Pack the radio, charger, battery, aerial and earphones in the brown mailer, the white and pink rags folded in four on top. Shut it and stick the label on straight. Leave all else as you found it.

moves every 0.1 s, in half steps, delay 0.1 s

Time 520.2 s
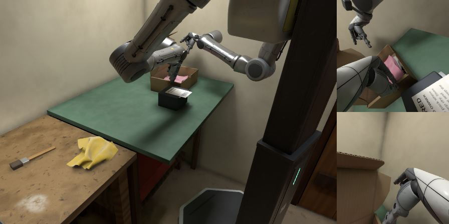C530 R529582604441574533486451586072t509490633i517608636m506547580r489544572e608576494 L511610537487599507453501412000t517459634i518441635m507452571r489454563e473553430

R496502507500504503500e496498510 Lt506477491
R496504507 Lt506477491
R497504509500502503500 Lt506477491
R497502509e494498511 Lt506477491
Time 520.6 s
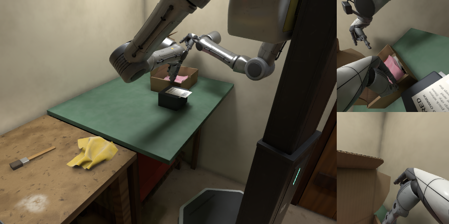C530 R528584606440573534489451587072t509490633i517608636m506547580r489544572e607576495 L511610537487599507453501412000t517459634i518441635m507452571r489454563e473553430

R497502509499502501500e497498511 Lt506477491
R497504509499502501500e492498509 Lt506477491
R497504506500504503500e487496504 Lt506477491
R497504506500504503500e486496503 Lt506477491
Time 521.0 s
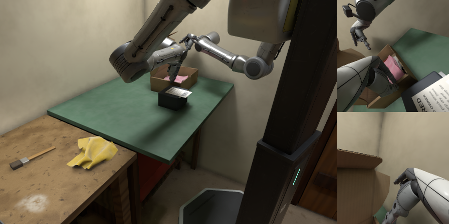C530 R527585608440572534491452587072t509490633i517608636m506547580r489544572e606575497 L511610537487599507453501412000t517459634i518441635m507452571r489454563e473553430

R496502507499502504500e486496506 Lt506477491
R496504507e489498509 Lt506477491
R496504507499502501500e492498509 Lt506477491
R494504506e493496510 Lt506477491
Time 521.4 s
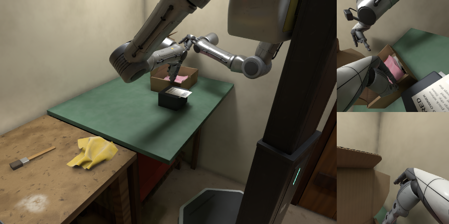C530 R526586610439571534493452588072t509490633i517608636m506547580r489544572e605575498 L511610537487599507453501412000t517459634i518441635m507452571r489454563e473553430

R494502506e494496511 Lt506477491
R494502506501502501500e493496510 Lt506477491
R494504506e490496507 Lt506477491
R494504506e486496506 Lt506477491
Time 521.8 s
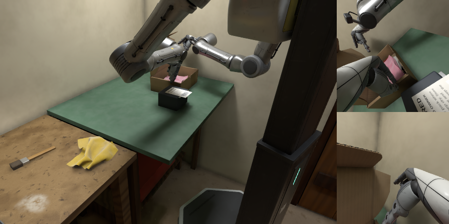C530 R524587611439571535495452588072t509490633i517608636m506547580r489544572e604574499 L511610537487599507453501412000t517459634i518441635m507452571r489454563e473553430

R494504506e487496507 Lt506477491
R493504504e493496510 Lt506477491
R492502503e494498511 Lt506477491
R493504504e493498510 Lt506477491
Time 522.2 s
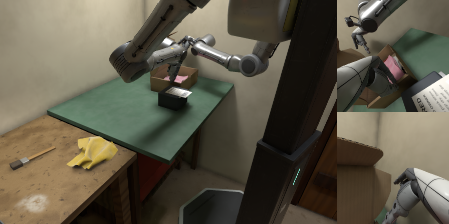C530 R522588613439571535495452588072t509490633i517608636m506547580r489544572e602574501 L511610537487599507453501412000t517459634i518441635m507452571r489454563e473553430

R493504504e493496510 Lt506477491
R493502504e493496510 Lt506477491
R493502504 Lt506477491
R493504504 Lt506477491
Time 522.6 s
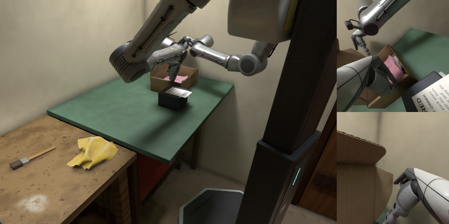C530 R521589614439571535495452588072t509490633i517608636m506547580r489544572e601573502 L511610537487599507453501412000t517459634i518441635m507452571r489454563e473553430

R492504503 Lt506477491
R493504501 Lt506477491
R492502503e493494510 Lt506477491
R492502503i500505498e494494511 Lt506477491
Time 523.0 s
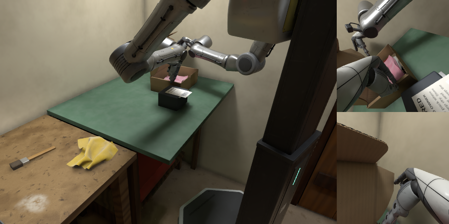C530 R519590615439571535495452588072t509490633i516608636m506547580r489544572e599573502 L511610537487599507453501412000t517459634i518441635m507452571r489454563e473553430

R492504503i500506498e490496510 Lt506477491
R492504503i500507498e489496509 Lt506477491
R492504503e489494509 Lt506477491
R492502503i500505498e490494510 Lt506477491
